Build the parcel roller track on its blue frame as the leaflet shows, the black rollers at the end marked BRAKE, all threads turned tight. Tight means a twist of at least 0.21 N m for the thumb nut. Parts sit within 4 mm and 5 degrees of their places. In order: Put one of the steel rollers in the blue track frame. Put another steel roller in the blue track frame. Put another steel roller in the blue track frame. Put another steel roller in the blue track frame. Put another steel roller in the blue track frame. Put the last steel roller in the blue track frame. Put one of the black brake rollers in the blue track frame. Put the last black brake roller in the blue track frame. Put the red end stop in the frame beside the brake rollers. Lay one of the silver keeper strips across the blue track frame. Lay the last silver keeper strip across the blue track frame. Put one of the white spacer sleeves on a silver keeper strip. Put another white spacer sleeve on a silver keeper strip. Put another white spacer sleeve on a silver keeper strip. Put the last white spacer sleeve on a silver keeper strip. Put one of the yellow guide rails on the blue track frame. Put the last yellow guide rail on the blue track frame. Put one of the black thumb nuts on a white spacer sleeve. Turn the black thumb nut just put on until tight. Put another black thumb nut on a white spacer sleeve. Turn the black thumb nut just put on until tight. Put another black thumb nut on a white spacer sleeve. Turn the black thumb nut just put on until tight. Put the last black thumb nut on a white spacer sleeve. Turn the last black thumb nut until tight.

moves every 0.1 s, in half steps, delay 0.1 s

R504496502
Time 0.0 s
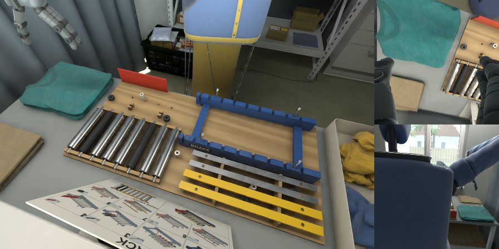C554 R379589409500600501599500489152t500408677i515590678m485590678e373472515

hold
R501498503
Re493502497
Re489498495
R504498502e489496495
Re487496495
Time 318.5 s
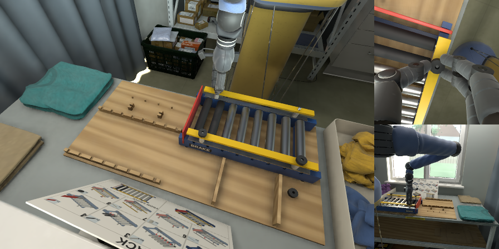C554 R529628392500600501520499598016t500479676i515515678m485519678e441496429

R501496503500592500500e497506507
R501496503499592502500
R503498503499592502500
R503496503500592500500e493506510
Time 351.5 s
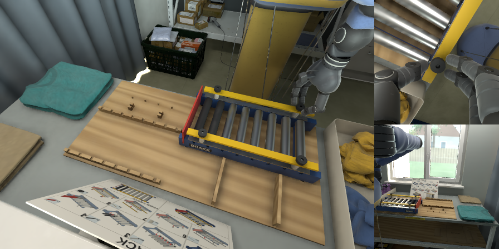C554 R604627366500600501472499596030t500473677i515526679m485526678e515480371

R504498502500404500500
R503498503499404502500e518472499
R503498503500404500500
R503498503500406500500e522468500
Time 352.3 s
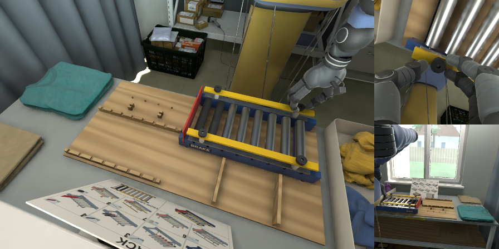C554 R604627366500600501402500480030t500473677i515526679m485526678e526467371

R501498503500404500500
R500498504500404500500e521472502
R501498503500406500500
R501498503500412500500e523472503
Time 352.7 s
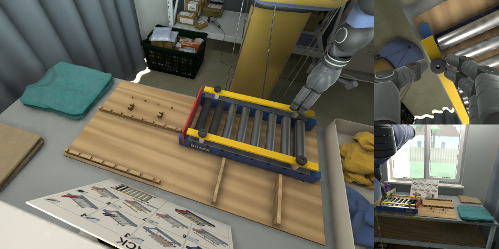C554 R604627367500600500441500419030t500473677i515526679m485526678e532460371

R501498503500430500500t500506500i500494500m500495500
R502496501500464500500
R503498503500490500500i500494500m500495500
Rt500503499i500497499m500498499
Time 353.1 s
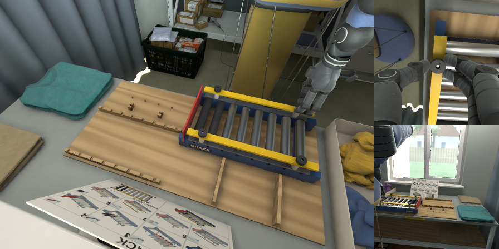C554 R604627367500600500470500405022t500477677i515522679m485522678e535457372

R502498501500514500500t500505497i500496498m500497498
R502498501500546500500t500504498i500497498m500498499
R504498500500574500500t500506498i500496499m500496499e446554494
R503496499500584500500t500509498i500494499m500494499
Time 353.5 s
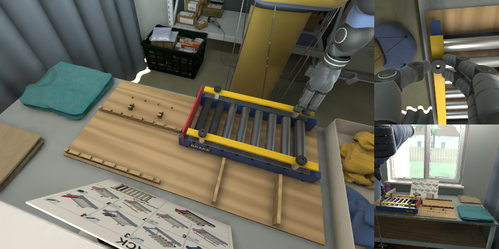C554 R604627367500600500442500419020t500478676i515520678m485521677e529463371

R500498500500586500500t500512496i500491497m500491497
R502498501500588500500m500492498
R502496501500592500500t500510497i500494498m500495499
R500498500499596502500t500507497i500496498m500496499
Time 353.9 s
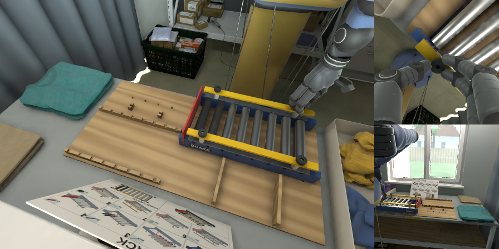C554 R604627366501600501406501465018t500479676i515519678m485519677e523469371

R500498500499596502500t500506498i500497499m500497499
R499498502500596500500t500506498m500498499e473530502
R499498502500596500500t500506498i500498499
R499498502500596500500
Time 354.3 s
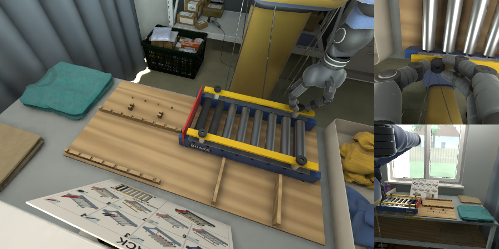C554 R604627366501600500408500538019t500478677i515519678m485519677e517476371

R499498502500596500500m500499500e480530502
R499496502502596501500
R500498504502596501500t500508497m500498499
R500498504499596502500m500497499e487530501
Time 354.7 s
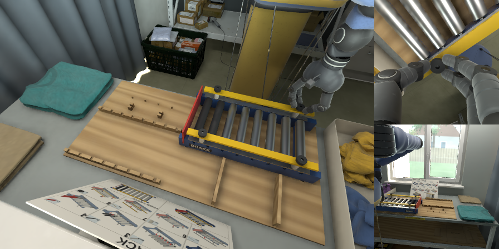C554 R604627366501600501458500591019t500478677i515519677m485520678e513483371

R500498504499596502500t500507498
R500498506502596501500i500497499e486528503
R500496506500596500500t500508497
R500498506500594500500
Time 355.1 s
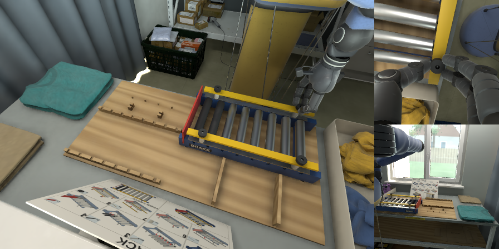C554 R603627366500600500539500592019t500478677i515519677m485520678e509491372

R502498505500590500500t500507498i500498500e483528504
R502498505502586501500e493514501
R504498506502586501500e500504500
R504498506500590500500
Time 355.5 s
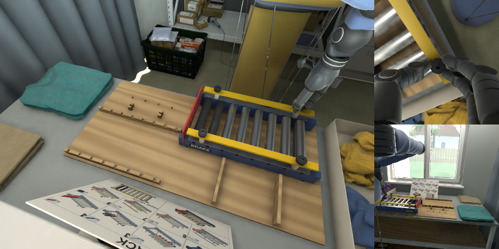C554 R603627366500600500589500546019t500479677i515519678m485520678e507494372

R504498506500592500500t500505498m500497499e488520503
R504498506500592500500i500499500m500498499
R504498506500590500500t500504499
R505498504500590500500e490524504
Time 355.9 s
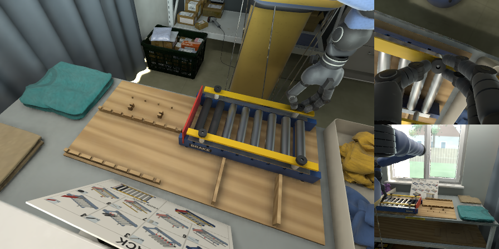C554 R603627367500600500597500477019t500479677i515520678m485521678e505499373

R505498504502592501500
R507498503500592500500t500503499i500499500
R506498502500588500500t500501500m500499500
R506498502500578500500t500499500i500501500m500501500
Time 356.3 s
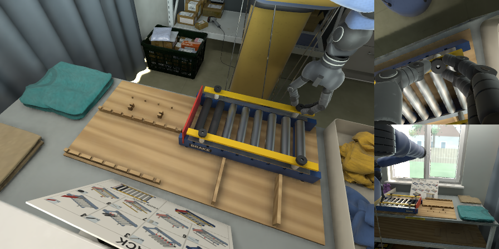C554 R603627367500600500560500420020t500478677i515520678m485521678e504505374

R504498502500548500500t500498500i500502500m500502500
Rt500497500i500504500m500504500
Rt500496500i500505500m500505500
Ri500504500m500503500
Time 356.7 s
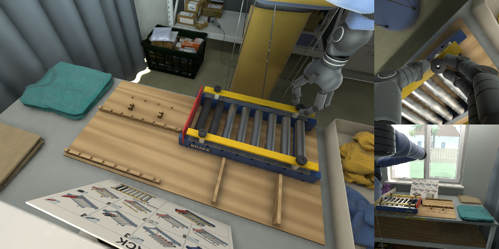C554 R603628367500600501542500409026t500475677i515523678m485525678e503507374

Ri500503500m500501500
R502498501500494500500t500499499
R502498501500466500500e521430491
R503498499499432502500
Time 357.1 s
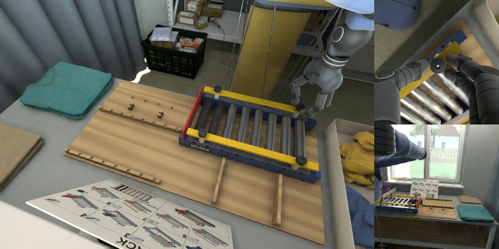C554 R603628367500600501552500414030t500473677i515526678m485526678e505501373

R503496499499414502500
R500498500500410500500e502480501
R498498499500408500500
R500498500500408500500e504474500
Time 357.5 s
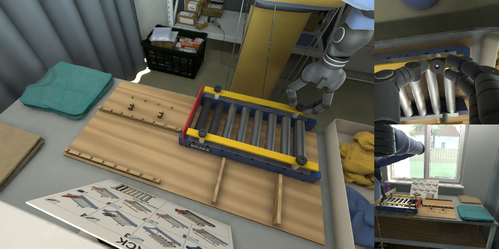C554 R603628367500600500591500458031t500473676i515526678m485526678e508495372

R502498501500408500500
R504496500500406500500
R504496500500404500500e509474499
R502498501500404500500
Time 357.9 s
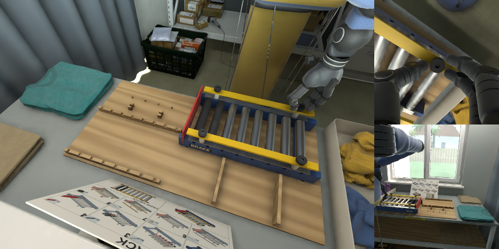C554 R603628366500600500593500538031t500473676i515526678m485526678e511487372

R504498500500406500500e516472498
R504498500499406502500
R504498500499404502500
R504498502500404500500e515474500
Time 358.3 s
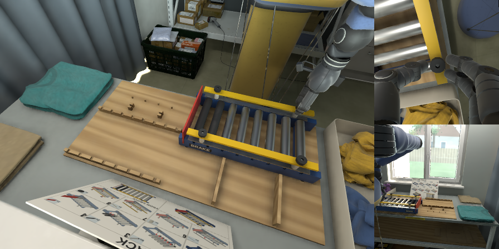C554 R604628366500600500543500590031t500473676i515526678m485526678e515481371

R502498501500404500500
R504496502500404500500e515472500
R504498502500404500500
R506498502500404500500e520472500
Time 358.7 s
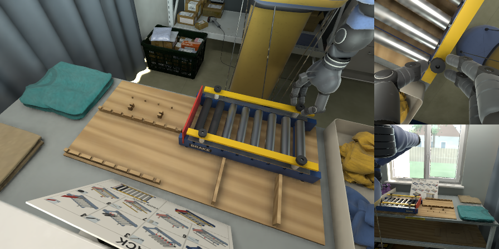C554 R604627366500600500479500598031t500473676i515526678m485526678e518476371

R504498502500404500500
R503498503500404500500e522470500
R503498503500404500500
R504498502500404500500
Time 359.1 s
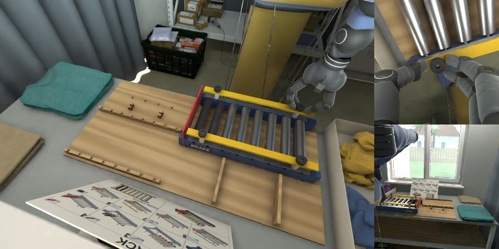C554 R604627366500600501418499558031t500473676i515526678m485526678e524469371

R503498503500404500500e521470502
R503496503500406500500
R503498503500406500500e525472502
R501498503500404500500
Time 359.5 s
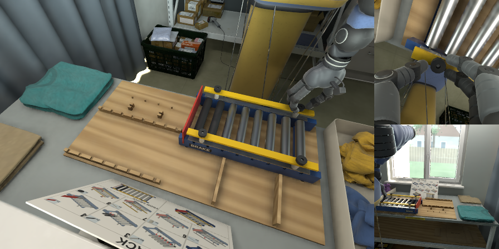C554 R604628366500600500402500479031t500473676i515526678m485526678e532461371

R501498503500404500500
R501498503500404500500e531472504
R503498503500406500500e508490501
R501496503500412500500e485510500
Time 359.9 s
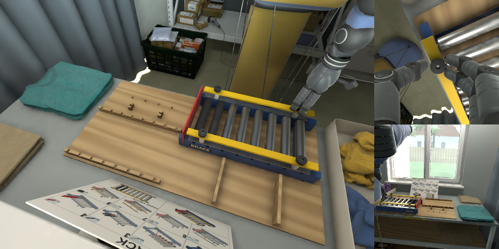C554 R604628367500600500442500418031t500473676i515526678m485526678e537456372

R499498502500432500500t500504500i500494500m500495500
R499498502500468500500
R504498502500492500500t500504500i500494500m500495500
R504498502t500504500i500494500m500495500
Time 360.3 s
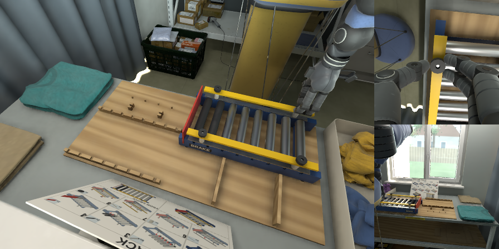C554 R604627367500600500471500404022t500476676i515521678m485522678e537456372

Rt500504500i500494499m500495500
Rt500502499i500497499m500498499
Rt500510496i500492497m500492497
Rt500518492i500486494m500486494
R502498501500516500500t500521491i500483493m500484493
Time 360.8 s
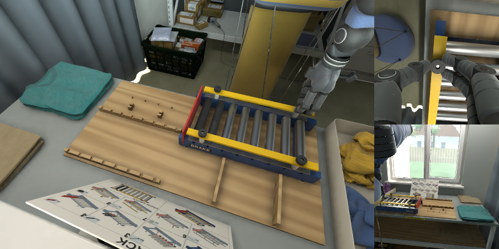C554 R604628367500600500470500405017t500479676i515518678m485519678e537456372

R504496502500546500500t500521491m500483493e469530496
R503496499500574500500m500484494e440558494
R503496499500590500500
R502496501500596500500
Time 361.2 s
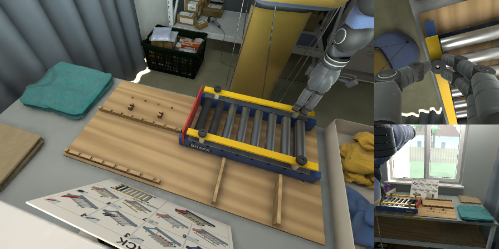C554 R604628367500600501428501431016t500479676i515518678m485519677e527465371

R502496501500596500500
R502496501499598502500
R500496500499598502500e474530500
R500496500500598500500
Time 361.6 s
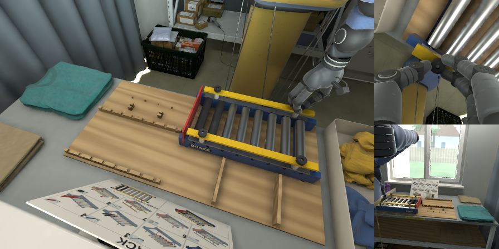C554 R604628366500600500400500499016t500479676i515517678m485519677e521472371

R499496502500596500500e473530502
R499496502500594500500
R499496502500594500500e475528502
R498496504500594500500
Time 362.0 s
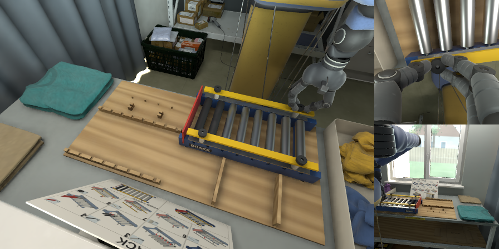C554 R604628366500600500426500567016t500479676i515517678m485518677e516479371

R498496504502592501500
R500496504502592501500e480526502
R500496504499594502500
R500496504499594502500
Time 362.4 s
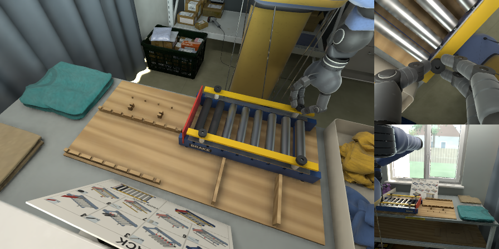C554 R603628366500600500488500599016t500479676i515517678m485518677e512485371

R500496504500594500500e483528504
R500496506500592500500
R501496507500592500500
R502496505502594501500e486526503
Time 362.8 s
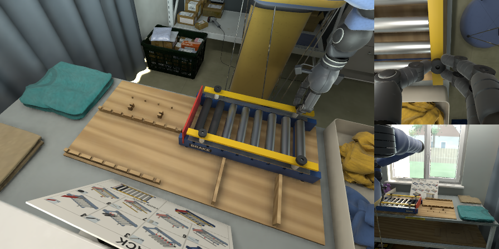C554 R603628366500600500557500582016t500479676i515517678m485519677e508492372

R502496505502594501500
R502496505500592500500e488516503
R504496506500586500500e497500501
R504496506500578500500
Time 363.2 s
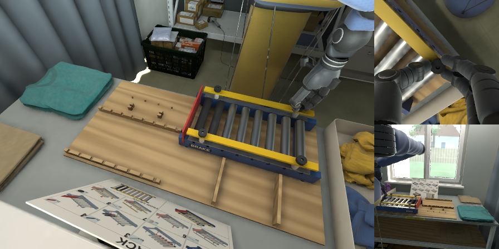C554 R603628367500600500596500527016t500479676i515517678m485519678e507495372

R505496504500568500500
R503496503500558500500e488514503
R505496504500542500500
R505496504500526500500
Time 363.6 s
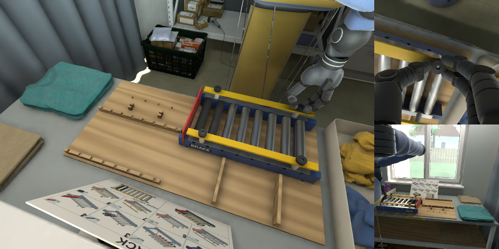C554 R603628367500600500599500484017t500479676i515517677m485520678e506498373

R504496502500514500500
hold
hold
hold
hold
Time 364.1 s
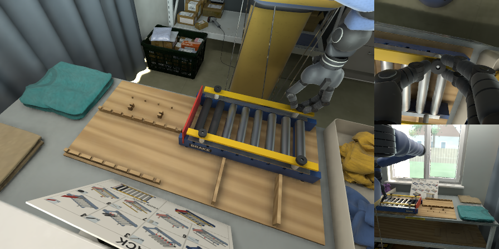C554 R603628367500600500598500479017t500479676i515517677m485520678e506498373

R506496502500526500500
R506496502500548500500
R506496502500544500500i500487495m500482493e495510502
R504496502500534500500
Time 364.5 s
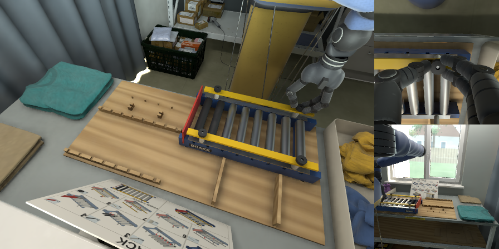C554 R603628368500600500590500457016t500479676i515514677m485521678e506500373

R503496499500524500500
R501496498500516500500i500491496m500480492
hold
hold
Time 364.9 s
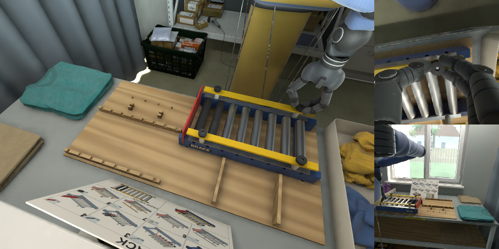C554 R604628368500600501585500447015t500480676i515513677m485522678e505501373

Rt500515494i500494498m500484495
Rt500505498i500498499m500494498
Rt500499500i500501500m500501500
Rt500498500i500502500m500502500
Rt500497500i500503500m500503500
Rt500496500i500504500m500503500
Rt500494500i500512500m500504500
Rt500497501i500512500m500502500
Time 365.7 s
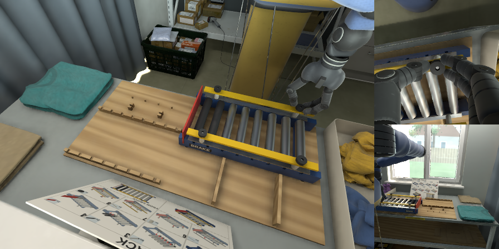C554 R604628367500600501584500446024t500475676i515518678m485526678e505501373

hold
Ri500503501
R504494502t500495500i500504501m500504500
R504476502t500488500i500510501m500511500
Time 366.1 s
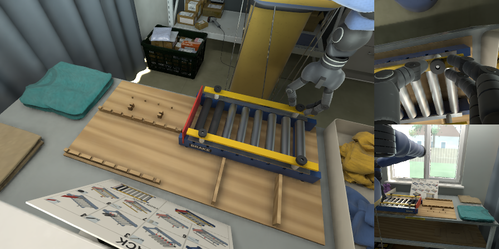C554 R603628367500600500584500446033t500472677i515528678m485527678e505501373

R501454503i500509500
R501428503e491448507
R501410503e492432509
R502400501
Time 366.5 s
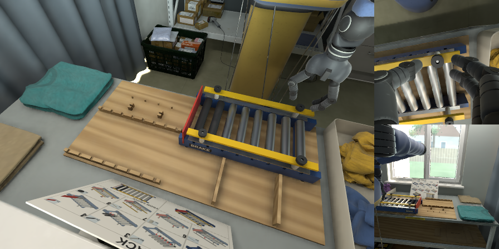C554 R603616367500600500584500446054t500461677i515537678m485538678e504489374

R502404501i500501500
R502422501e503422514
R504450502e512422512
R504474500e508458508
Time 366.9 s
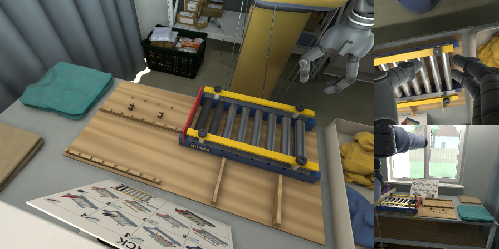C554 R603597367500600500584500446055t500461677i515538678m485538678e504473377

Re498490504
hold
R501498503
hold
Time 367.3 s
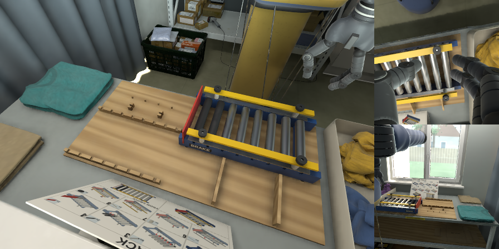C554 R603595367500600500584500446055t500461677i515538678m485538678e504471377

hold
R504498502
hold
hold
